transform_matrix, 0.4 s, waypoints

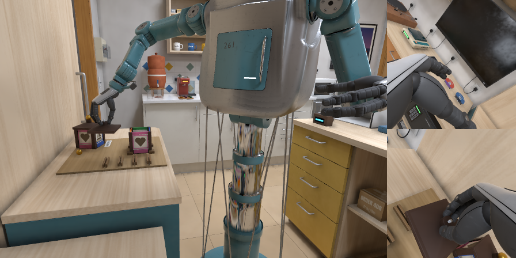R 357 -467 165, 1 0 -100, 95 -32 1, 16, tips 15 30 124, 24 61 125, 6 62 125. L 328 307 326, 29 -95 -15, -94 -31 16, 96, tips 15 12 123, 21 -106 124, 4 -106 125. Base. Camera 834 395 375, -75 -62 -25, -64 77 1
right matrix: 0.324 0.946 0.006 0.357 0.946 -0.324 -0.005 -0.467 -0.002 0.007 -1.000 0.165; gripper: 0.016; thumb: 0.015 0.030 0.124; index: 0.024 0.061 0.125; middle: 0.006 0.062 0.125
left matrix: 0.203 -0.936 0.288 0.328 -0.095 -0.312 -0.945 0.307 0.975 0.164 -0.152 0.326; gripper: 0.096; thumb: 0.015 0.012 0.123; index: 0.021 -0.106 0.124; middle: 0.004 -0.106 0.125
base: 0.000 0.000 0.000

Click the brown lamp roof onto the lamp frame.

right matrix: 0.205 0.979 -0.001 0.251 0.979 -0.205 0.003 -0.443 0.003 -0.001 -1.000 0.164; gripper: 0.001; thumb: 0.016 0.048 0.119; index: 0.022 0.053 0.122; middle: 0.006 0.054 0.122
left matrix: 0.203 -0.936 0.288 0.327 -0.095 -0.312 -0.945 0.307 0.975 0.164 -0.152 0.326
